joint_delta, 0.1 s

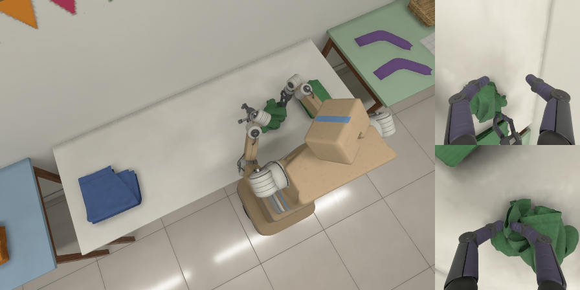R joints 31 -9 -5 72 -7 -99 -139, 469 -170 61, 5 7 -100, -91 42 -1, 9, tips 0 -14 144, 0 12 143. L joints 22 -2 -28 117 -23 -109 -131, 436 117 207, 53 0 -85, 85 1 53, 66, tips 0 41 146, 0 -41 147. Torso joints 568. Base. Camera -77 506 1512, 30 -12 -94, -43 -90 -2

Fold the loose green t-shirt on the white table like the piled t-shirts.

R500500500500500500500515t500496502i500505503 L500500500500500500500501t500500500i500500500 B500500500
